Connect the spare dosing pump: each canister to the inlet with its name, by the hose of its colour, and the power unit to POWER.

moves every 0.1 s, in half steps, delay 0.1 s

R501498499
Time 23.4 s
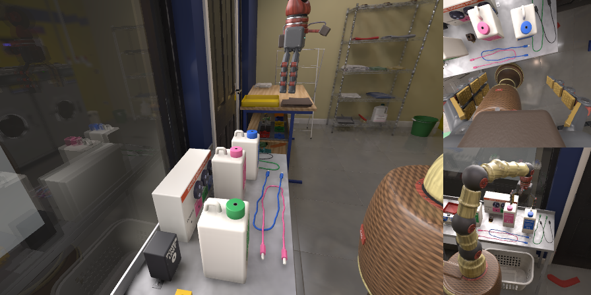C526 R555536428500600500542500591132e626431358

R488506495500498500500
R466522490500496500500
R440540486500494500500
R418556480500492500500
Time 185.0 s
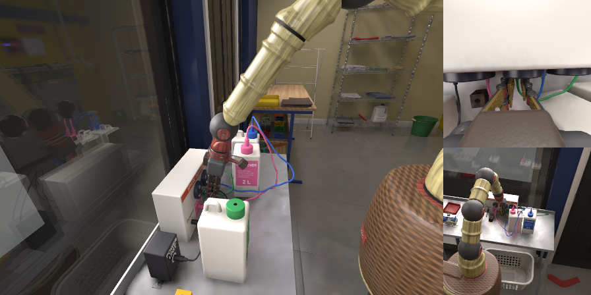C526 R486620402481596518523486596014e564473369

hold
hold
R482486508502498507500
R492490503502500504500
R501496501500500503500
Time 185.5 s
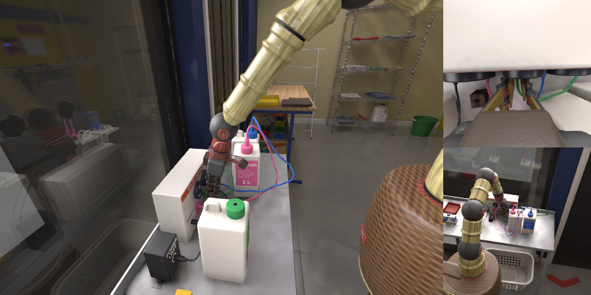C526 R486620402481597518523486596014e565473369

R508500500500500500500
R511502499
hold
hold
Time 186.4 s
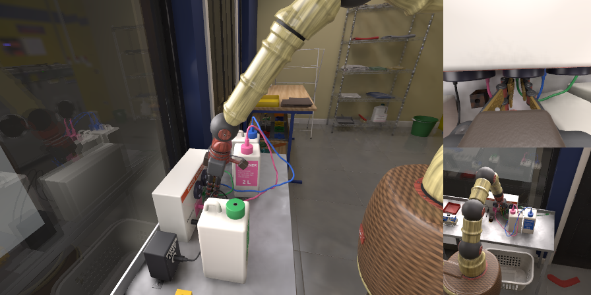C526 R486620402481596518523486596014e566472369

hold
hold
hold
hold
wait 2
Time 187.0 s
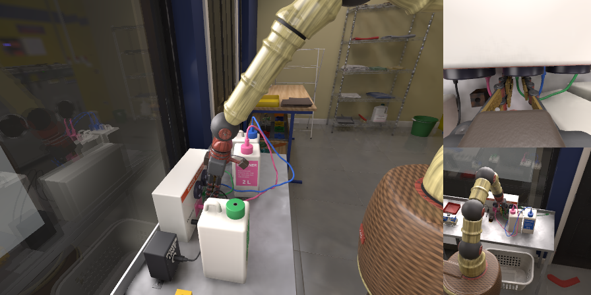C526 R487619402481596519523486596028e566472369

hold
R501498501
hold
hold
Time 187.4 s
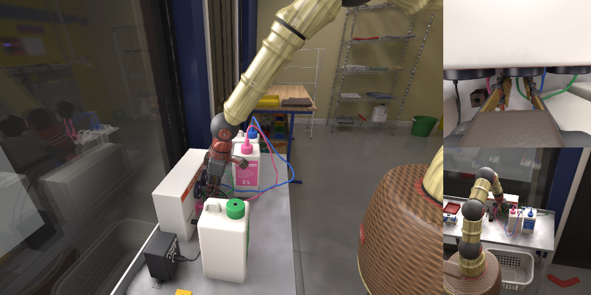C526 R486619402481596519523486596028e566472369

R518476495500502497500
R531450487498502496500
R532416486497504497500
R529396489496506499500
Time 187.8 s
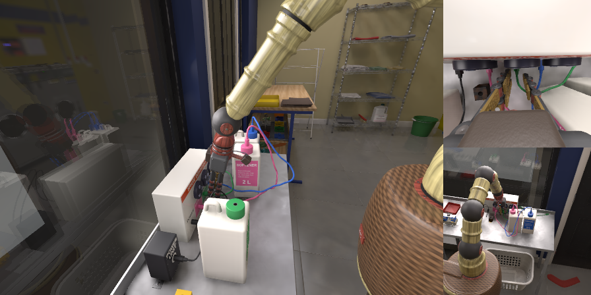C526 R491611400483597518524486596028e571465367

R520384496493508499500
R511384502490508499500
R506384514490510499500
R506388529490512499500
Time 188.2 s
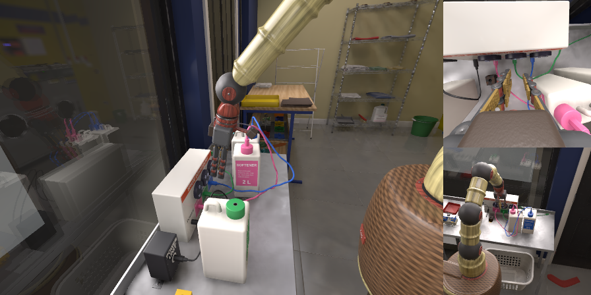C526 R493588400484598514529491595028e582453365

R505402554492518500500
R504422579494526500500
R500448600496534499500
R499472610497538500500
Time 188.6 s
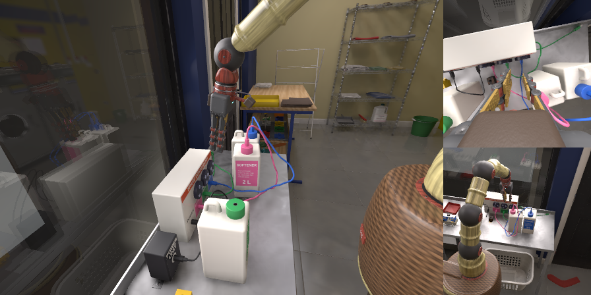C526 R494573412485598512542495591028e587449367

R498486615499540501500
R501492615499540501500
R501490615500538503500
R501492615501538501500
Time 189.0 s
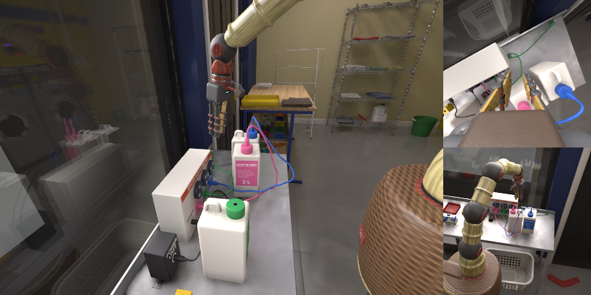C526 R493571435489599513566498575028e583453377

R499492613501540501500
R498496612500540503500
R497502613500538503500
R498510612500538503500
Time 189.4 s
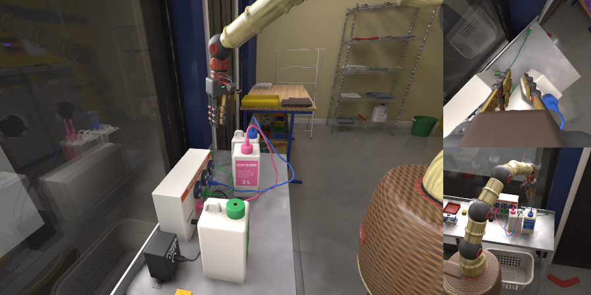C526 R492571462492599515586499552028e577463392

R496526608501538501500
R496542599503536503500
R494562587501528501500
R495576574503520503500
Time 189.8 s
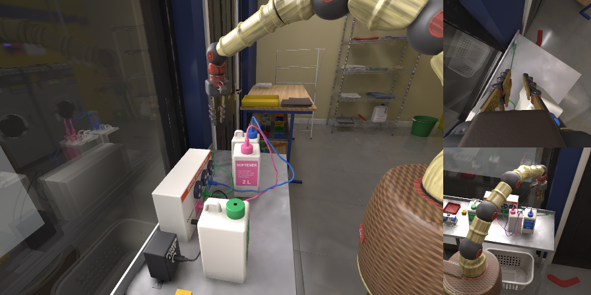C526 R490579483495599516596500529028e571478406

R494590557501516501500
R495594541503514500500
R493590526503512500500
R494580516504510501500
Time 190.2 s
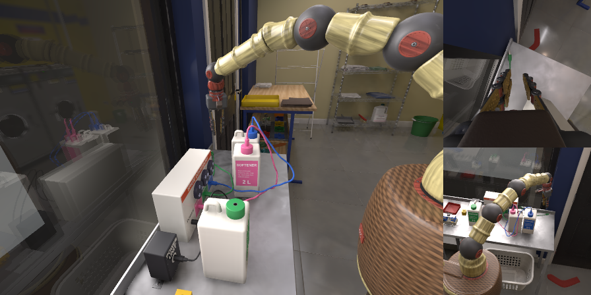C526 R489599493498599516598499518028e565495414

R495562512503508503500
R499544507501506501500
R500522503501504501500
hold
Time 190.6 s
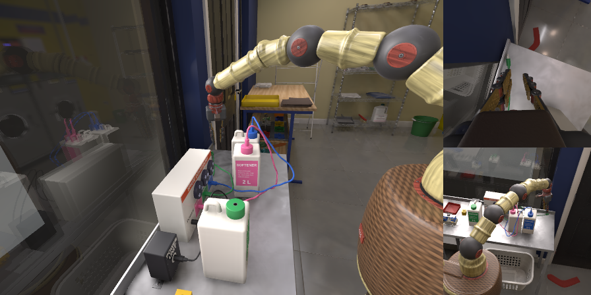C526 R488609496498598517599500513028e563503416

hold
hold
hold
hold
R501496496
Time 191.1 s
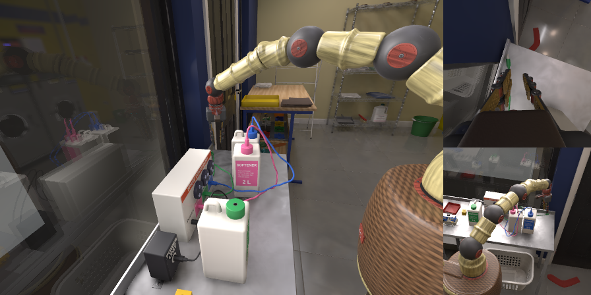C526 R488609496498598518599500513028e563503416

R501494493
R501494493
hold
hold
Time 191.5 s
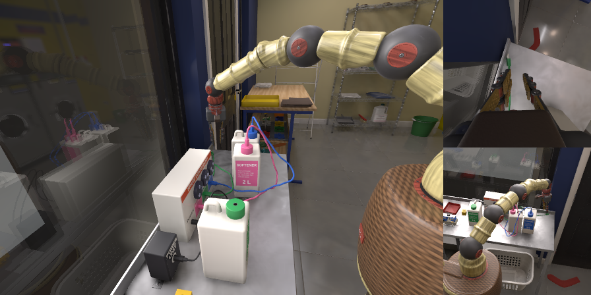C526 R488609495498598518599500513028e563502416

R492506479490502502492
R483518460480504504500
R476536446475506507500
R478548444473506508500
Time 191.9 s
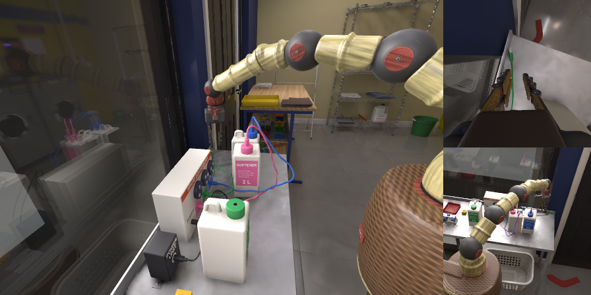C526 R485613489496600507599504510027e562507417

R485554457480504507500
R490552475
R497542489
R501534493
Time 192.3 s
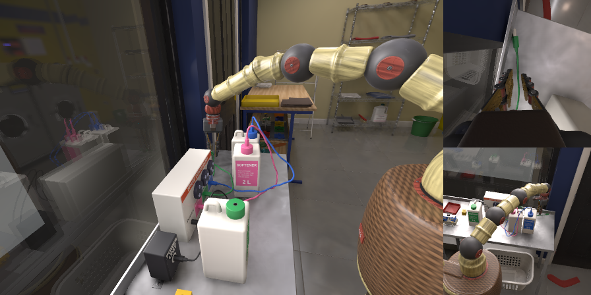C526 R482625483493600498599507508020e560515418

R503516497
hold
hold
hold
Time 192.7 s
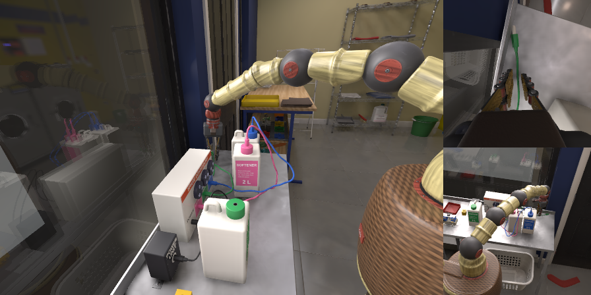C526 R482627484493600498599507508020e560517419

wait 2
R501498496
R503500497
R504502496
R503502497
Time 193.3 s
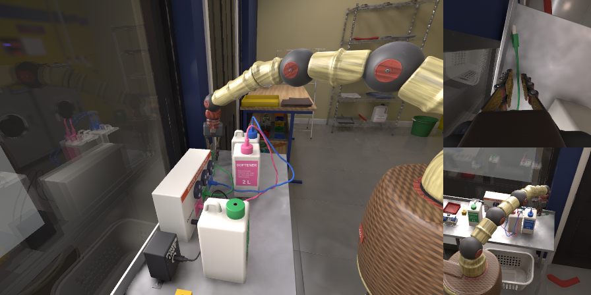C526 R482628483493600499599507508020e560517419

R503504497
R503506497
R503508497
R503508497
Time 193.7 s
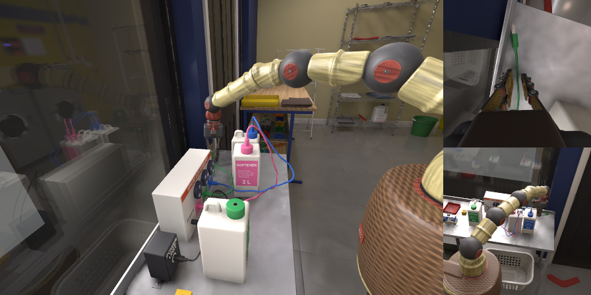C526 R482629484493600499599507508020e560518419

R504508496
R504508496
R503496497
R501496496
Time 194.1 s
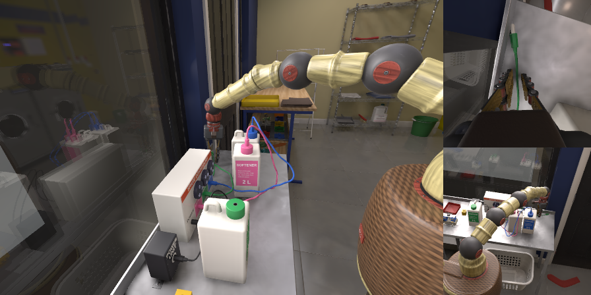C526 R482631484493600499599507508020e560519419

R501496496
hold
hold
hold
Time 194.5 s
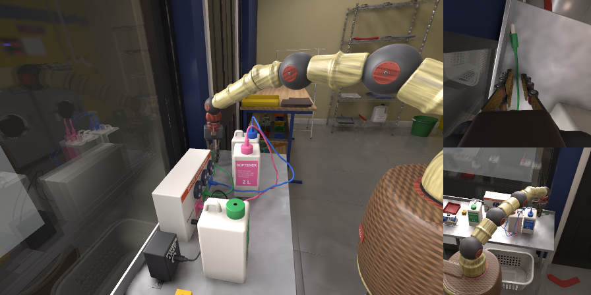C526 R482631484493600499599507508020e560519419

R501496496500500500480
hold
hold
hold
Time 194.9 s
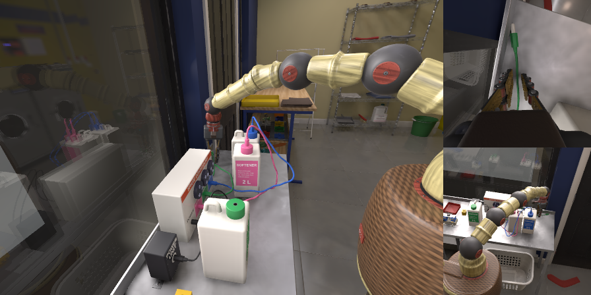C526 R482631483493600498599507508016e559520419

hold
hold
hold
hold
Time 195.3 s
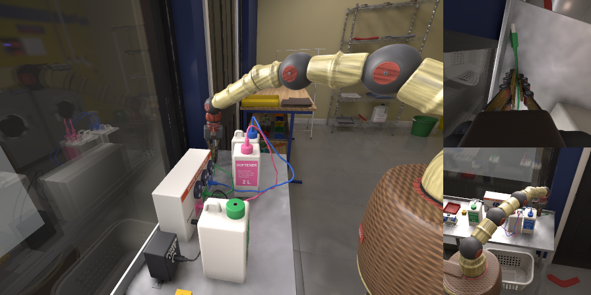C526 R482631483493600498599507508005e559519419

hold
hold
hold
hold
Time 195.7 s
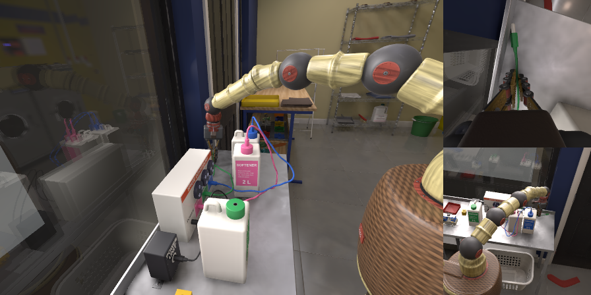C526 R482631484493600498599507508005e560519419

hold
hold
R504494496
hold
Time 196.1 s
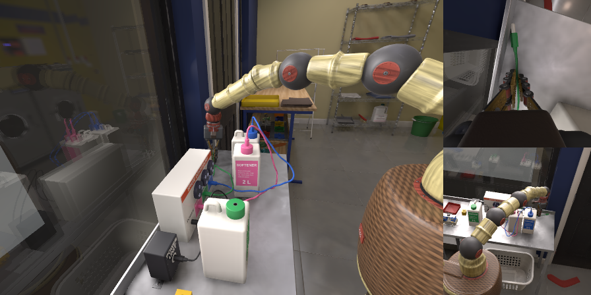C526 R482631483493600498599507508005e560519419

hold
hold
R503496497
R504496496
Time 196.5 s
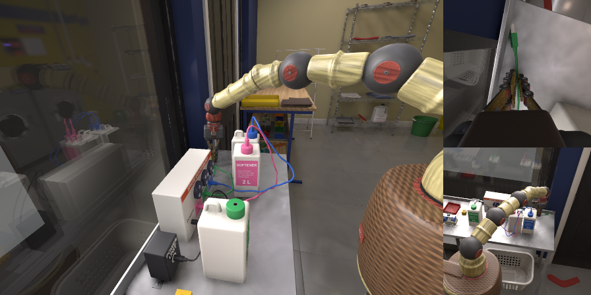C526 R482631483493600498599507508005e560519419

R512492492501504499500
R523488486503510497500
R536488481501518496500
R544492478500522492500
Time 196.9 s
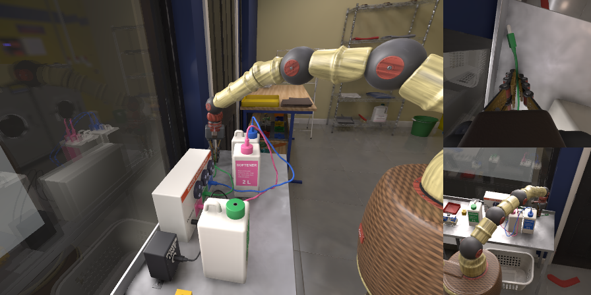C526 R485630482494600500600506503005e560515418

R546498480500522492500
R539502481500520492500
R526502486
hold
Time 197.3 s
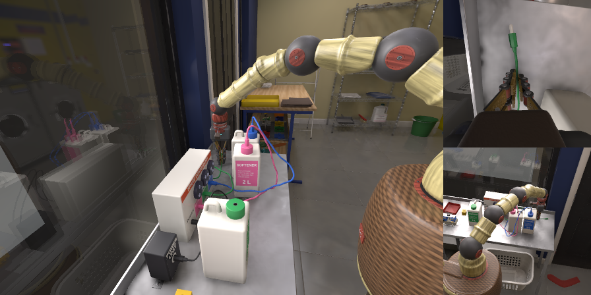C526 R494631478500600500599500488005e563508416

R503494497500502500500
hold
hold
R501496499500500500523
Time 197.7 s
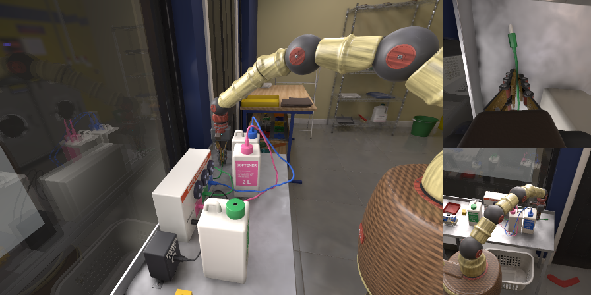C526 R494631478500600500599500487005e563508416

hold
hold
hold
R501494496
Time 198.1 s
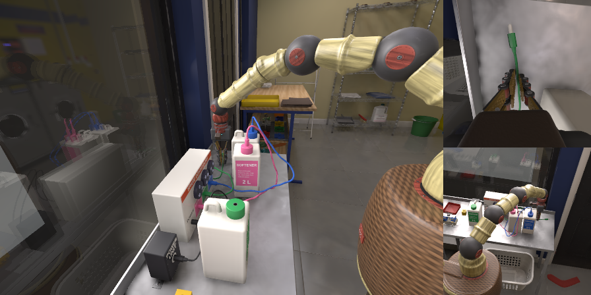C526 R494631478500600499599500487015e563508417

hold
hold
hold
hold
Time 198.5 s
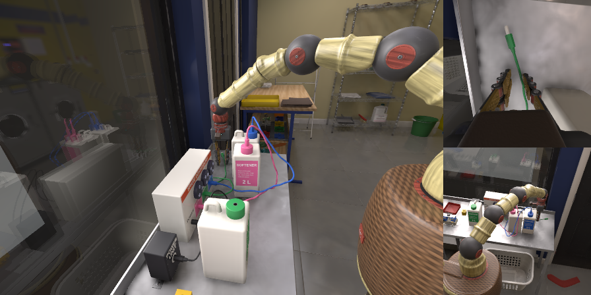C526 R494631478500600500599500487028e563508416

hold
hold
hold
R503474497
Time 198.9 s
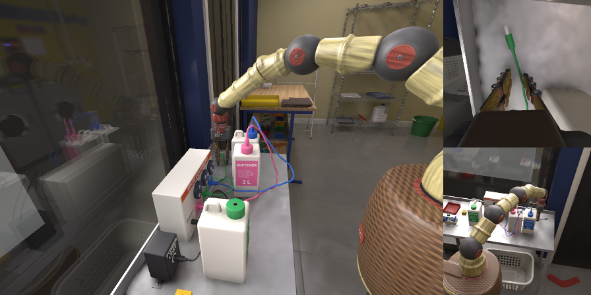C526 R494631478500600499599500487028e563508417

R501452501503498500500
R502448524508490500500
R505466545515484498500
R505490559520480499500
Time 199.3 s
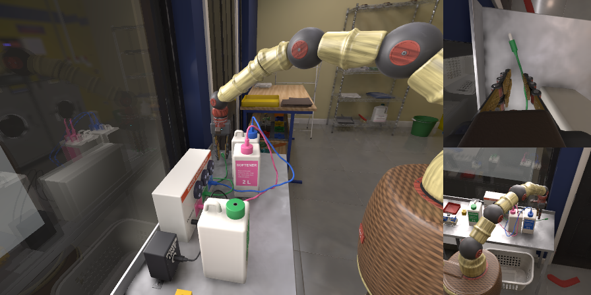C526 R495623483500600505600500493028e564504416

R503504559520478499500
R502510548518480501500
R502506534516484501500
R502500515510492501500
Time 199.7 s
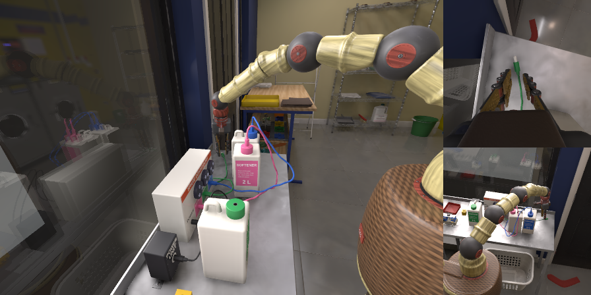C526 R495625494499599517600500507028e564506417

hold
R501494499
hold
hold
R503500497500496500500
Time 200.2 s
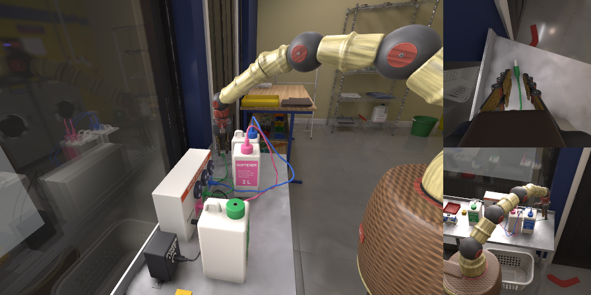C526 R495625495498598519600500508028e564506417

R503504497501492499500
R504506496501492499500
R503506494500492500500
R501504496
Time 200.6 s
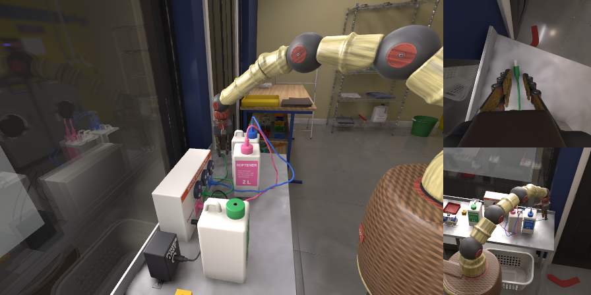C526 R495626495498598519599499513028e564507417

R503506497
R500506497
R501508496
R500506497
